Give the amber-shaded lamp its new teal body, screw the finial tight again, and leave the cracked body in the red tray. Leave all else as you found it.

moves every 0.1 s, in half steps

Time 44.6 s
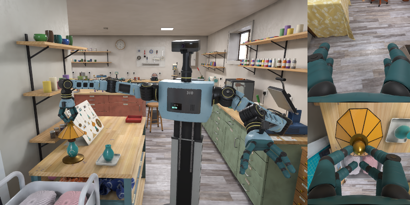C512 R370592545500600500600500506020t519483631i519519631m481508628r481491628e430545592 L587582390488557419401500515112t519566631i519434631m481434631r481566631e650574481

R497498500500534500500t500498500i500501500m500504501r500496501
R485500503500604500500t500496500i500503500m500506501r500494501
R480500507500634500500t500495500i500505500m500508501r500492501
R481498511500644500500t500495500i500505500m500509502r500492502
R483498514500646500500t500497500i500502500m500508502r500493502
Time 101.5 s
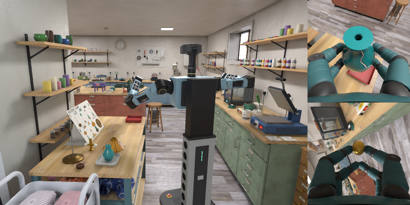C512 R689572771538557572465582454019t519482631i519517630m481506627r481494627e695544659 L445576748465555576590499543053t519533631i519465631m481463631r481536631e457583639

hold
hold
hold
hold
hold
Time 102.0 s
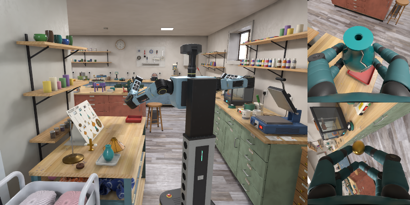C512 R690573772538558572465581454019t519482631i519517630m481506627r481494627e695544660 L446576748465555576590499543053t519533631i519465631m481463631r481536631e457583639

hold
hold
hold
L503506498
L504522499
L507550503
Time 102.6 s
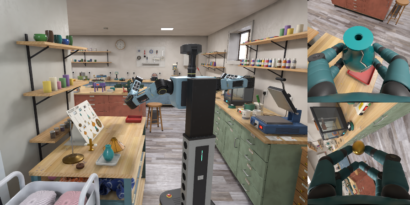C512 R690573772538558572465581454019t519482631i519517630m481506627r481494627e695544660 L446578748465555576590499543053t519533631i519465631m481463631r481536631e457583639

L509578506
L512602511
L515618514e524538488
L516624513e528540490
L518628512e530540494
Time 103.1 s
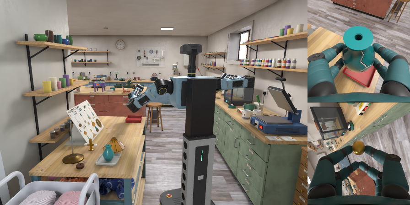C512 R690573772538558572465581454019t519482631i519517630m481506627r481494627e695544660 L448599752465555576590499543053t519533631i519465631m481463631r481536631e461591636

L518628512e533540499
L518628512498498501500e537540504
L516620513e539536510
L515608511e537532511
L512582506e529522509
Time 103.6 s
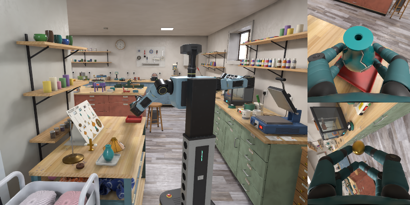C512 R690573772538558572465581454019t519482631i519517630m481506627r481494627e695544660 L451625755464555575590500543053t519533631i519465631m481463631r481536631e469599637

L510556503
L504528499
hold
hold
L500498497
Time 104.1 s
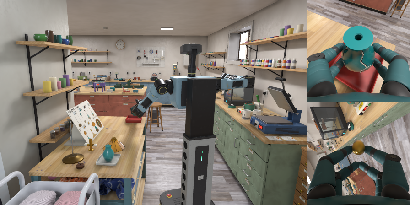C512 R690573772538558572465581454019t519482631i519517630m481506627r481494627e695544660 L452633756464555575590500543053t519533631i519465631m481463631r481536631e471601638

hold
hold
L499504496
L498516497501500502500
L498536497
L498552497
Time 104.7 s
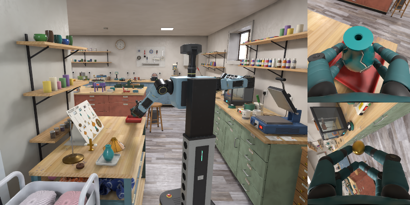C512 R690573772538558572465581454019t519482631i519517630m481506627r481494627e695544660 L452637756463555575590500543053t519533631i519465631m481463631r481536631e472601638

L500558497
L502554496
L501540494
L502530496t500492499i501515498m501516498r501484498
L499518496t500497500i500505500m500506500r500495500
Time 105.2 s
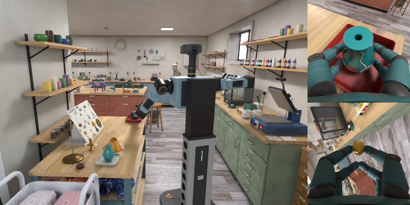C512 R690573772538558572465581454019t519482631i519517630m481506627r481494627e695544660 L452647756463555575590500543053t519534631i519465631m481463631r481536631e476604639

L500508497t500501500i500499500m500499500r500501500
Lt500503500i500497500m500497500r500503500
Lt500505500i500495500m500495500r500505500
Lt500513500i500488500m500488500r500512500
Li500488500m500491500r500509500
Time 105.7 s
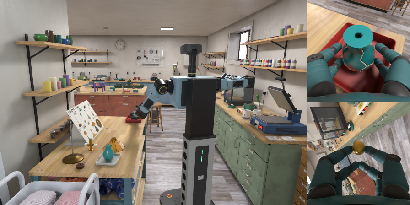C512 R690573772538558572465581454019t519482631i519517630m481506627r481494627e695544660 L452648756463555575590500543070t519543631i519457631m481455631r481544631e477604639

Lt500507500i500493500m500495500r500506500
Li500498500r500501500
Li500501500m500501500
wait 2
L503492490t500505500i500496500m500496500r500505500
L508484480e486498480
L516470460i500496500m500496500
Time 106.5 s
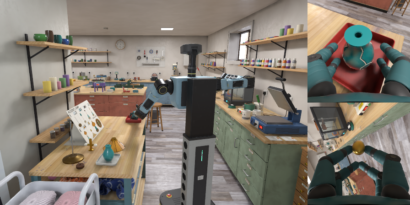C512 R690573772538558572465581454019t519482631i519517630m481506627r481494627e695544660 L453646754463555575590500544085t519551631i519450631m481450631r481551631e476604638

L524458444
L526442433
L524430427
L520414425499498498500e463478433
L516404425499496498500e460470440
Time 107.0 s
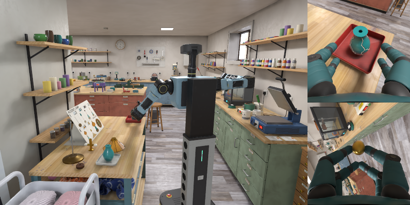C512 R690573772538558572465581454019t519482631i519517630m481506627r481494627e695544660 L458632740463555575590500544087t519552631i519449631m481449631r481552631e470603624

L513404432499496498500e460466450
L511412439499496498500
L507432451
L505454465
L501474480
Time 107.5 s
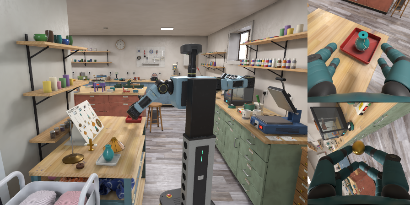C512 R690573772538558572465581454019t519482631i519517630m481506627r481494627e695544660 L460618730462556574589500546087t519552631i519449631m481449631r481552631e464597615

hold
hold
hold
hold
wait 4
B499500502
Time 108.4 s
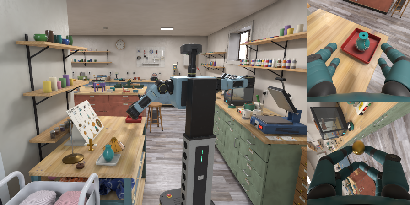C512 R690573772538558572465581454019t519482631i519517630m481506627r481494627e695544660 L460617729462556574589500546087t519552631i519449631m481449631r481552631e463597615

B496501509
L498498497 B492503520
B488505531
B485506540
L497500495 B481506549
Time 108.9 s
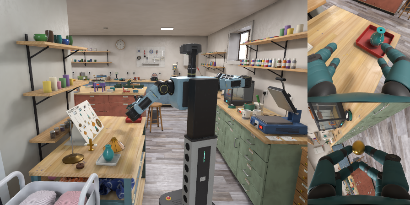C512 R673573777531558576470581450019t519482631i519517630m481506627r481494627e691544665 L449617711455556570584500555087t519552631i519449631m481449631r481552631e464596600

B477507557
B474508565
B473509571
B471509575
B469510578
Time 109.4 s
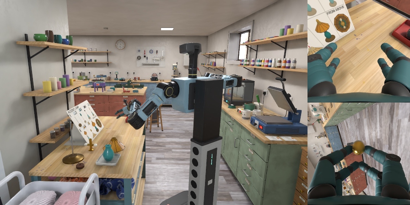C512 R631573781510558581484581444019t519482631i519517630m481506627r481494627e677544677 L431617661439556556567500574087t519552631i519449631m481449631r481552631e472596559

B468510581
B468510582
B468509580
B469509578
B471509574
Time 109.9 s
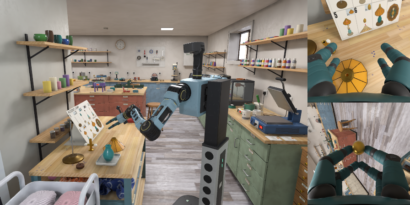C512 R582573773486558581501581442019t519482631i519517630m481506627r481494627e656544687 L426617598425556535542500591087t519552631i519449631m481449631r481552631e496596514

B473509569
B475508563
B478507556
B481506547
B485505538
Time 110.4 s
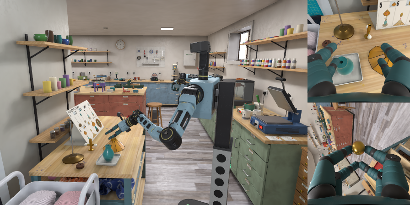C512 R552573759471557576512582443019t519482631i519517630m481506627r481494627e640544690 L433617558419556520524500597087t519552631i519449631m481449631r481552631e522596485

B489504528
B494502518
hold
hold
hold
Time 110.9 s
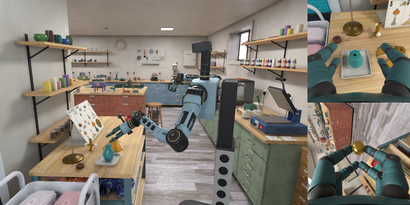C512 R543573755466558574515581444019t519482631i519517630m481506627r481494627e635544690 L436617547418556515518500598087t519552631i519449631m481449631r481552631e529596479

hold
hold
hold
hold
hold
L505510497
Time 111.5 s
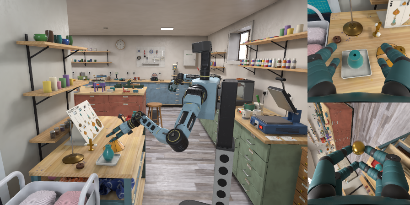C512 R544573755466558575515581444019t519482631i519517630m481506627r481494627e635544690 L437617547418556515518500598087t519552631i519449631m481449631r481552631e529596479

L513522494500498500500
L521546488500496500500
L530566484499496498500
L536582482499494498500e541516496
L538584481500494497500
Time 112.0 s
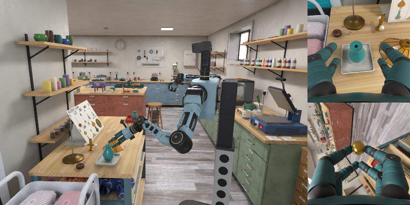C512 R544573755466558574515581444019t519482631i519517630m481506627r481494627e635544690 L441627545418556513516500599087t519552631i519449631m481449631r481552631e535599479

L533570484
L524550488499496498500
L514528492499498498500
hold
hold
